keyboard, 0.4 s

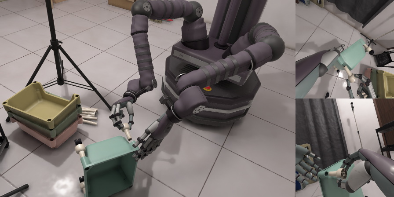R -17 721 684, 17 42 -89, -78 -50 -38, 27, tips 17 23 139, 23 65 140, 6 64 139, -9 37 57, -23 36 52. L 31 662 641, -69 48 54, 11 -67 74, 32, tips 62 -118 82, 27 -159 110, 4 -171 116, -18 -161 111, -41 -136 96. Camera 1024, 7 63 77, 99 -11 0

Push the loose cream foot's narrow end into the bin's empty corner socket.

R> d2 s6 x15 thumb -1 4 -1 index -1 -2 -1 middle 0 -1 0 L> a14 f11 w7 x1
